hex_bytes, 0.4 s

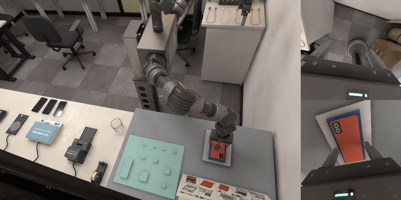R 240 1071 414, 0 100 0, -96 0 29, 81. L 518 826 1194, 0 100 0, -25 0 -97, 110. Base. Camera 1128, -11 81 57, 99 14 0

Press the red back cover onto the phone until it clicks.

75E8B8533800800800000800800800800800800000800800800
